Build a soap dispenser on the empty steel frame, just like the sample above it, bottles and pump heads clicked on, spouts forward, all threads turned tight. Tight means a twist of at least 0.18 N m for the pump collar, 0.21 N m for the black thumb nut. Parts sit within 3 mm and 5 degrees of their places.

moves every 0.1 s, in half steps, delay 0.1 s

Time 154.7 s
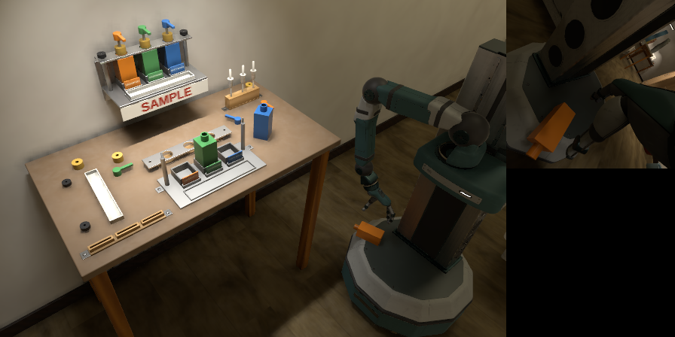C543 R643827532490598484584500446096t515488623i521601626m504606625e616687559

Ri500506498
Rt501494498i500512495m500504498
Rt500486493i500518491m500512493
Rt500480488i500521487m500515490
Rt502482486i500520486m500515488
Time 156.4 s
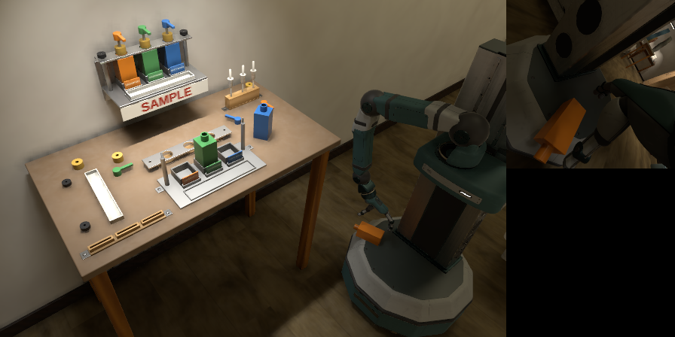C543 R643841532491598485584500446096t515473615i521616618m504617619e616699557

R499536498
R499526498t500503502
R498516501t500511505i500492503m500495501
Rt500500501i499500500m500501500
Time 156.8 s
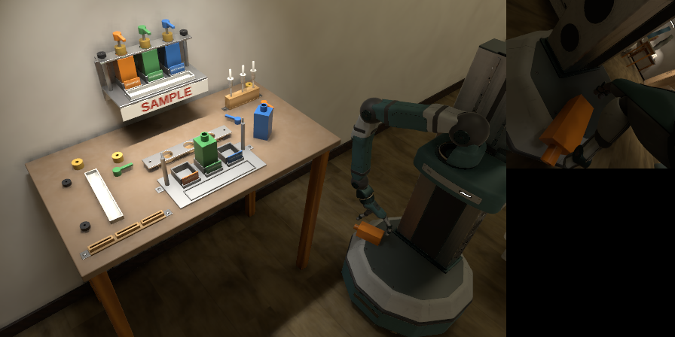C543 R643847532491599485584499445096t515476616i521616618m504617619e617707556

R500502500t500499500i500502499m500501500
hold
hold
hold
hold
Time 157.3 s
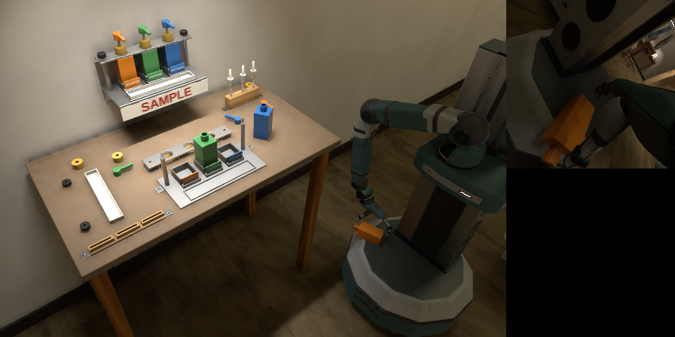C543 R642848532491599486584500445096t515477617i521617617m504617619e617708556

hold
R500512500502500503500
R500524500
R502528499502500503500
R500526500502500503500
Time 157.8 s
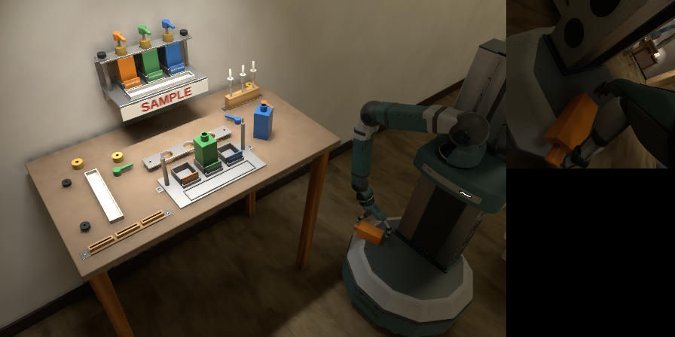C543 R643851532490599487584501445096t515477617i521617617m504617619e618710556

R502520499502500503500
R500514500
R500508500
hold
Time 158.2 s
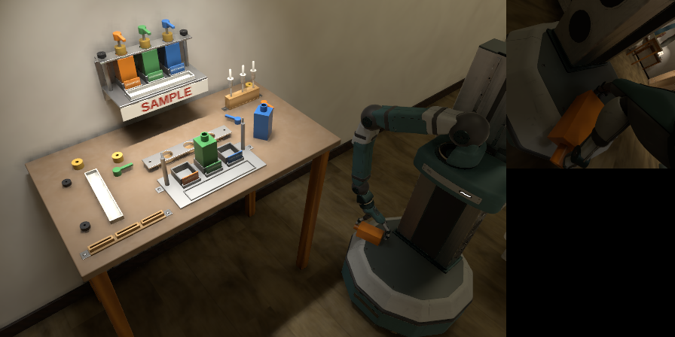C543 R643855532488599488584504446096t515477617i521617617m504617619e619713555

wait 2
Rt500505503i500495503m500496503
hold
Ri500495503m500495503
Ri500496503m500495503
